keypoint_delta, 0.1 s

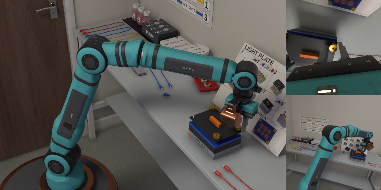R 339 998 1260, 0 100 0, 79 0 -61, 34. Base. Camera 1110, -1 56 83, 100 2 0

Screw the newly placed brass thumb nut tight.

R500500500489500472511500526 B500500500
